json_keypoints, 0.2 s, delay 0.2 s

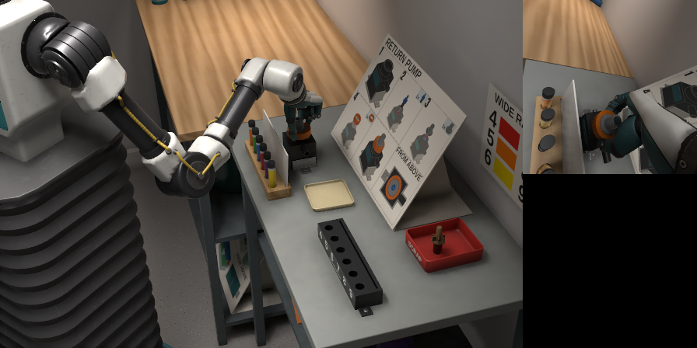R 513 -325 94, 0 1 -100, 98 18 0, 49, tips 14 15 124, 25 79 125, 6 79 125, -10 41 57, -22 41 51. Base. Camera -807 -1240 1098, 64 51 -58, 59 -81 -6
{"arm": {"points": [512.6, -325.6, 213.9, 478.6, -331.1, 93.8, 546.7, -318.5, 93.9], "thumb": [14.1, 15.0, 124.3], "index": [24.7, 79.2, 125.4], "middle": [6.5, 79.5, 125.3], "ring": [-10.3, 41.5, 56.5], "little": [-21.8, 41.4, 51.3]}, "base": [0.0, 0.0, 0.000]}

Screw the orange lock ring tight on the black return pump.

{"arm": {"points": [513.6, -323.6, 214.2, 489.8, -310.7, 94.1, 537.7, -337.0, 94.2], "thumb": [19.3, 56.0, 110.5], "index": [21.8, 57.7, 121.3], "middle": [6.1, 57.5, 118.3], "ring": [-10.2, 43.4, 55.6], "little": [-21.1, 40.6, 52.0]}, "base": [-0.1, 0.2, 0.000]}
